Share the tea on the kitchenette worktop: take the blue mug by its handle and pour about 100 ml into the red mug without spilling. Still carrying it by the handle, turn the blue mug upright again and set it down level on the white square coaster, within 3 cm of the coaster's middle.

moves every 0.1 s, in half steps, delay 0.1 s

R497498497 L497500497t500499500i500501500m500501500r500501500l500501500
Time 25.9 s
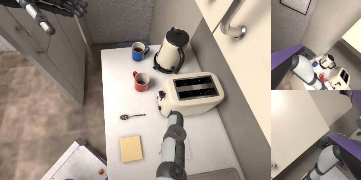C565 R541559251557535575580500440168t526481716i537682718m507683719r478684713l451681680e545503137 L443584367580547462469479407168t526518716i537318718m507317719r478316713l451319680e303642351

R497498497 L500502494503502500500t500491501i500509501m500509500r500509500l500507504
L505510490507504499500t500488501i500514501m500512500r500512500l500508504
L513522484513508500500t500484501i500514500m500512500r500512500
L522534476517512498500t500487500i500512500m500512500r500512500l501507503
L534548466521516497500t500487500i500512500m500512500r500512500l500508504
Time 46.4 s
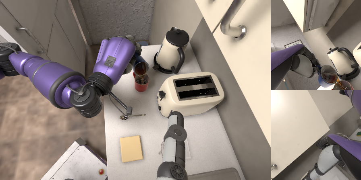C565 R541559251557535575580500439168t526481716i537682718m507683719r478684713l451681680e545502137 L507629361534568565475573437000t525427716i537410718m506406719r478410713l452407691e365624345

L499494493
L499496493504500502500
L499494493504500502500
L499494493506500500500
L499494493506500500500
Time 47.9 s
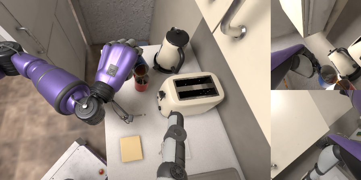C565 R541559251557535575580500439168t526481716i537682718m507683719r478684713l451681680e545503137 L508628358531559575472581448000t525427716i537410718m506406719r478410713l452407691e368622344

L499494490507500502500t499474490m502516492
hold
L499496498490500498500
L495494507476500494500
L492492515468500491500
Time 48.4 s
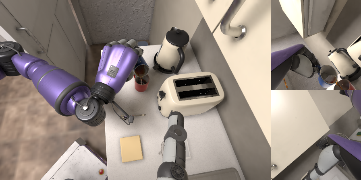C565 R541559251557535575580500440168t526481716i537682718m507683719r478684713l451681680e545503137 L508628358532562572472578444000t525427716i537410718m507405719r478410713l452407691e368623344

L490492519465500488500e480516504
L490496522463500487500e478516505
L490496522465500488500e479520503
L490496519465500488500e480524501
L490494519465498488500e484520500
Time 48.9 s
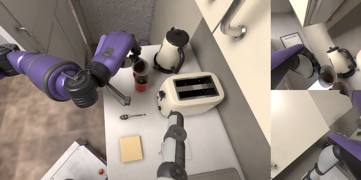C565 R541559251557535575580500440168t526481716i537682718m507683719r478684713l451681680e545503137 L506629363540579546479557420000t525427716i537410718m507405719r478410713l452407691e362627345

L490492516465498488500e489518499
L492490515468498488500
L494492508481498493500
hold
hold
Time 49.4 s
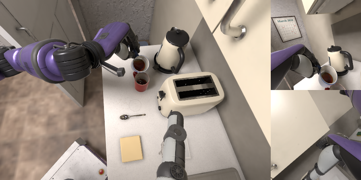C565 R541559251557535575580500440168t526481716i537682718m507683719r478684713l451681680e545503137 L505629365545585526483537409000t525427716i537410718m507405719r478410713l452407691e359629346

hold
hold
L499494498502500499500
hold
hold
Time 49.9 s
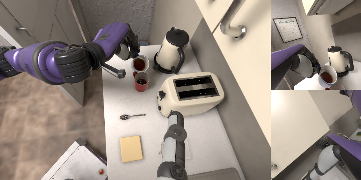C565 R541559251557535575580500439168t526481716i537682718m507683719r478684713l451681680e545503137 L505629365545584529484539410000t525427716i537410718m507405719r478410713l452407691e359629346

hold
L494492487493500498500
L489488475487502498500
L486486459483502496500
L486486446478502496500e509512489
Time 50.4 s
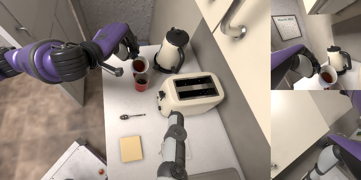C565 R541559251557535575580500440168t526481716i537682718m507683719r478684713l451681680e545503137 L504627360547585522484533407000t525427716i537410718m507405719r478410713l452407691e359631345

L489492425469504495500e517518483
L491496410465504493500e521522479
L495506399465502496500e518500493
L501514397468500496500e512476505
L509520397469500498500e514468507
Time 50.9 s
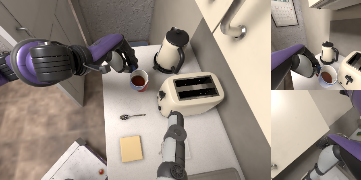C565 R541559251557535575580500439168t526481716i537682718m507683719r478684713l451681680e545503137 L503629336554584497484506402000t525427716i537410718m507405719r478410713l452407691e362632343

L515524398472502498500t500475490m501517491e515462508
L522528399476502500500e518450511
L526532401479500500500e522440510
L531534402483498502500e536448498
L536534403489498502500e549452487
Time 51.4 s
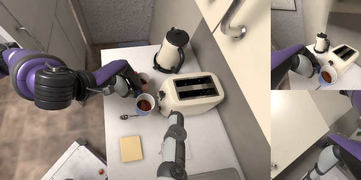C565 R541559251557535574579500439168t526481716i537682718m507683719r478684713l451681680e545503137 L510637309558579483487488402000t525427716i537410718m506405719r478410713l452407691e368620344

L542536405493496504500e563474469
L549536410497494503500e573500450
L556540412497494503500e578516438
L561538418498492501500e577512433
L565536425499490498500e575472443
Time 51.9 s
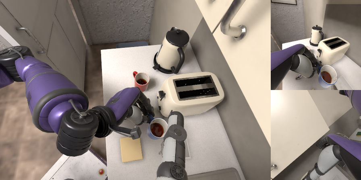C565 R541559251557535574579500439168t526481716i537682718m507683719r478684713l451681680e545503137 L525648286558580485494485401000t525427716i537410718m506405719r478410713l452407691e389618331

L567530434499488498500e570436453
L566526448499488498500e564424455
L563520459499490498500e558452448
L556514470499492498500e550486444
L550514475497492500500e538504449
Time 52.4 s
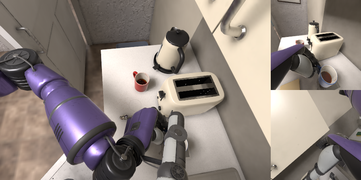C565 R541559250557535574579500439168t526481716i537682718m507683719r478684713l451681680e545502138 L543656274559580492505486401000t525427716i537410718m506405719r478410713l452407691e407604315

L531520487
L510528494
L497528500
L496522501
L497510500
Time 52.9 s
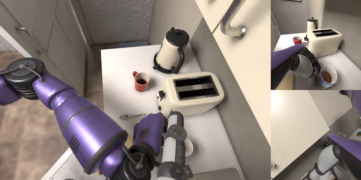C565 R541559251557535574580500439168t526481716i537682718m507683719r478684713l451681680e545503137 L548664272559580492507485401000t525427716i537410718m506405719r478410713l452407691e410607311

hold
hold
Lm502518490
hold
hold
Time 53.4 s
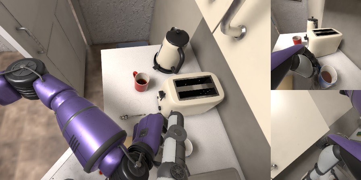C565 R541559251557535575580500439168t526481716i537682718m507683719r478684713l451681680e545503137 L548664272560580492507485401000t525427716i537410718m507406719r478410713l452407691e410608311

L497498500
L499502498501500502500t500481493i498510496m501513493
L500500500508500506500t500494498i499503499m500505498
L500496500516500513500t500501500i500499500m500499500r500499500l500499500
L502494499520498514500t500502500i501498500m500498500r500497500l500497500e530468464
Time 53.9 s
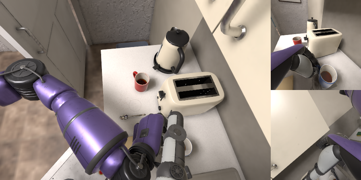C565 R541559251557535574580500439168t526481716i537682718m507683719r478684713l451681680e545503137 L548664273557582495507489401000t525428716i537409718m506405719r478410713l452407691e411607310

L502492499520498514500t500503500i501497500m500496500r500496500l500496500
L499492498522500516500t500504500i500496500m500495500r500495500l500495500
L497494497520500514500t500513500i500486501m500488500r500483500l500487500
L495494497512498508500t499516500i499485501m501489500r500483500
L492496497t500517500m501491500l500489500
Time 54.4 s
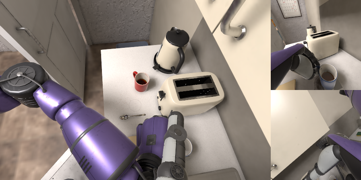C565 R541559250557535574579500439168t526481716i537682718m507683719r478684713l451681680e545503137 L547663274545589511508508401020t526441717i537396719m506393719r478394713l452394691e419598299

L489498499502500499500t500513501i499494501l500492500
L487498498t501509501
L489498496t501504501
L488494495t501496500
L483486496t500493500
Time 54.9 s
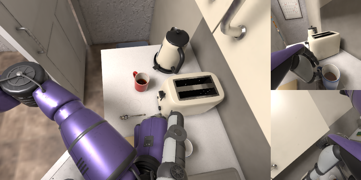C565 R541559250557535575580500440168t526481716i537682718m507683719r478684713l451681680e545503137 L544663274546588511508509401037t526453718i536390720m507390719r478389713l452386691e418598301

L479476497t500493500
L475468498
L470462496t500504500i500494500m500495500r500495500l500494500e490484519
L465454499t500507500i500492500m500493500r500493500l500492500
L459448504e482476531
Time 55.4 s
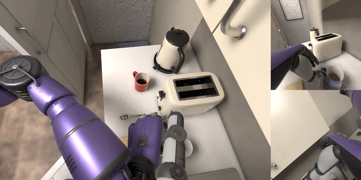C565 R541559251557535575580500440168t526481716i537682718m507683719r478684713l451681680e545503137 L538654273547588512508509401039t526451718i536386720m507386719r478385713l452381691e416594305

L449448512e476452542
L445450519r500499500e473444545
L449456523e470460545
L457466521e473466536
L475482514e483478523
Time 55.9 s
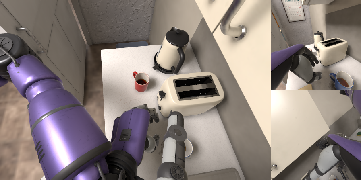C565 R541559251557535575580500440168t526481716i537682718m507683719r478684713l451681680e545503137 L525643277548587511508509401045t526454718i537382720m507383719r478382713l452378691e410584314

Re507506518
hold
hold
hold
hold
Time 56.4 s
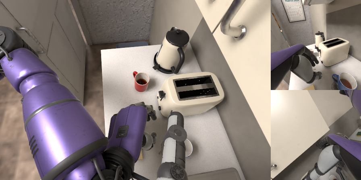C565 R541559250557535575580500439168t526481716i537682718m507683719r478684713l451681680e545503137 L524642279546588511508509401045t526454718i537382720m507383719r478382713l452378691e408580316

hold
L497498497
hold
hold
hold
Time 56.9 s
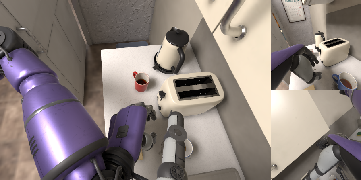C565 R541559251557535575580500439168t526481716i537682718m507683719r478684713l451681680e545503137 L523642279546588511508509401045t526454718i537382720m507383719r478382713l452378691e408580316

hold
hold
hold
hold
hold
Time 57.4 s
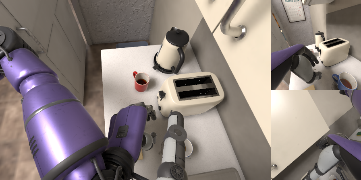C565 R541559251557535575580500439168t526481716i537682718m507683719r478684713l451681680e545503137 L524642279546588511508509401045t526454718i537382720m507383719r478382713l452378691e408580316

hold
hold
hold
hold
hold
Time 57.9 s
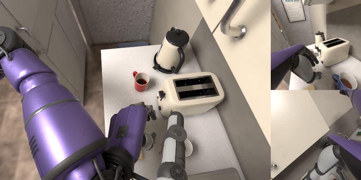C565 R541559251557535575580500439168t526481716i537682718m507683719r478684713l451681680e545503137 L524642279546588511508509401045t526454718i537382720m507383719r478382713l452378691e408580316

hold
hold
hold
hold
hold
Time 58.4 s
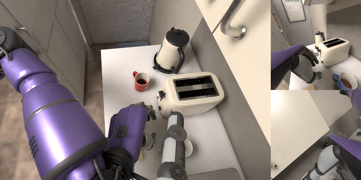C565 R541559251557535575580500439168t526481716i537682718m507683719r478684713l451681680e545503137 L524642279546588511508509401045t526454718i537382720m507383719r478382713l452378691e408580316

done
